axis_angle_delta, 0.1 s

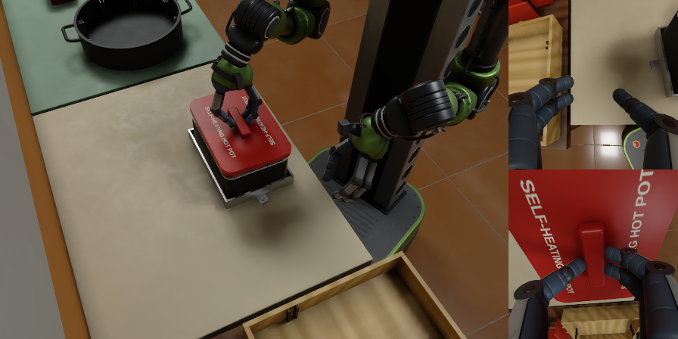R 432 -129 142, 8 21 -98, -92 39 0, 19, tips 0 -17 143, 12 20 145, -12 19 146. L 451 155 172, 63 -10 -77, -47 -84 -27, 47, tips 0 32 145, 12 -31 146, -12 -31 147. Base. Camera 983 417 947, -46 -41 -79, -67 74 0

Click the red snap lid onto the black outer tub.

right position: 0.3 -0.1 -0.8; rotation: 0.87 0.29 0.40 1.2; gripper: 0.4; thumb: 0.0 1.2 -0.4; index: 0.0 -1.0 -0.3; middle: 0.0 -1.1 -0.3
left position: 0.0 0.0 0.0; gripper: 4.6; thumb: 0.0 0.0 0.0; middle: 0.0 0.0 0.0
base: 0.0 0.0 0.0
